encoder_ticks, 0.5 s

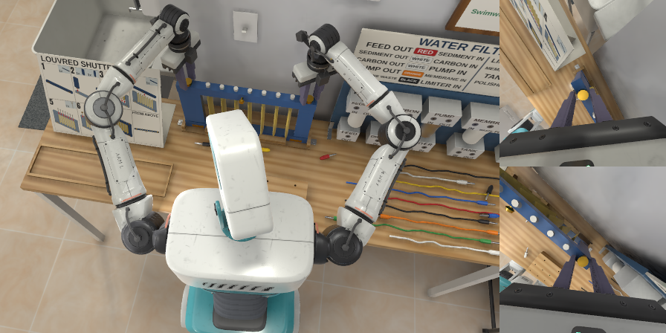R joints 111 29 -89 74 -75 105 -161, 524 -176 1055, 1 0 -100, 47 -88 0, 36. L joints 122 24 -115 61 120 -95 95, 564 210 1055, 0 0 -100, 89 -45 0, 36. Torso joints 303. Base. Camera -210 -33 2106, 42 2 -91, 6 -100 0
3310,2377,1034,2886,1192,3245,214,36,3439,2320,735,2737,3418,963,3128,36,303,0,0,2048

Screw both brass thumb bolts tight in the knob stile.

3321,2376,1015,2888,1203,3235,536,9,3423,2328,768,2740,3391,951,2839,12,304,0,0,2048
